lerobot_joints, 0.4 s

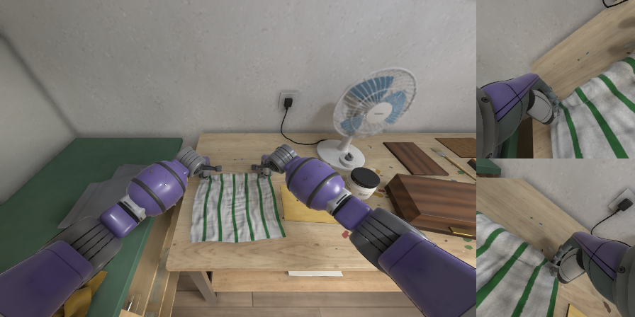R joints 53 19 -50 68 21 -57 38, 590 -111 165, 1 1 -100, 100 4 1, 0, tips 16 42 122, 21 56 124, 4 59 123, -12 57 122. L joints 50 21 -47 73 17 -61 42, 580 130 166, 1 0 -100, -100 -4 -1, 0, tips 17 -46 120, 21 -59 124, 4 -57 123, -12 -57 122. Torso joints 528. Base. Head 0 43. Camera 99 0 721, 73 0 -68, 0 -100 0
{"right_j1.pos": 53.5, "right_j2.pos": 19.2, "right_j3.pos": -50.4, "right_j4.pos": 68.1, "right_j5.pos": 21.3, "right_j6.pos": -57.3, "right_j7.pos": 38.0, "right_grip.pos": 0, "right_thumb_x.pos": 16.0, "right_thumb_y.pos": 42.1, "right_thumb_z.pos": 121.5, "right_index_x.pos": 21.0, "right_index_y.pos": 56.3, "right_index_z.pos": 123.6, "right_middle_x.pos": 4.4, "right_middle_y.pos": 58.5, "right_middle_z.pos": 123.2, "right_ring_x.pos": -12.2, "right_ring_y.pos": 56.8, "right_ring_z.pos": 121.9, "left_j1.pos": 50.1, "left_j2.pos": 20.8, "left_j3.pos": -47.0, "left_j4.pos": 72.9, "left_j5.pos": 17.2, "left_j6.pos": -61.1, "left_j7.pos": 41.6, "left_grip.pos": 0, "left_thumb_x.pos": 17.2, "left_thumb_y.pos": -46.3, "left_thumb_z.pos": 119.6, "left_index_x.pos": 20.8, "left_index_y.pos": -59.2, "left_index_z.pos": 124.1, "left_middle_x.pos": 4.0, "left_middle_y.pos": -56.9, "left_middle_z.pos": 123.4, "left_ring_x.pos": -12.4, "left_ring_y.pos": -57.1, "left_ring_z.pos": 121.8, "t1.pos": 527.9, "forward.pos": 0.0, "left.pos": 0.0, "turn_left.pos": 0.0, "pan.pos": 0.1, "tilt.pos": 43.1}

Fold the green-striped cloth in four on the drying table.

{"right_j1.pos": 53.0, "right_j2.pos": 19.7, "right_j3.pos": -50.4, "right_j4.pos": 69.1, "right_j5.pos": 21.2, "right_j6.pos": -57.9, "right_j7.pos": 38.3, "right_grip.pos": 0, "right_thumb_x.pos": 18.8, "right_thumb_y.pos": 64.3, "right_thumb_z.pos": 110.5, "right_index_x.pos": 19.5, "right_index_y.pos": 41.5, "right_index_z.pos": 117.8, "right_middle_x.pos": 4.3, "right_middle_y.pos": 52.2, "right_middle_z.pos": 121.0, "right_ring_x.pos": -12.2, "right_ring_y.pos": 55.9, "right_ring_z.pos": 121.9, "left_j1.pos": 49.4, "left_j2.pos": 21.2, "left_j3.pos": -47.0, "left_j4.pos": 74.1, "left_j5.pos": 17.0, "left_j6.pos": -61.9, "left_j7.pos": 41.9, "left_grip.pos": 0, "left_thumb_x.pos": 18.1, "left_thumb_y.pos": -63.6, "left_thumb_z.pos": 111.6, "left_index_x.pos": 19.9, "left_index_y.pos": -42.0, "left_index_z.pos": 118.2, "left_middle_x.pos": 4.9, "left_middle_y.pos": -50.7, "left_middle_z.pos": 121.6, "left_ring_x.pos": -12.4, "left_ring_y.pos": -54.5, "left_ring_z.pos": 121.9, "t1.pos": 527.1, "forward.pos": 0.0, "left.pos": 0.0, "turn_left.pos": 0.0, "pan.pos": 0.1, "tilt.pos": 43.1}
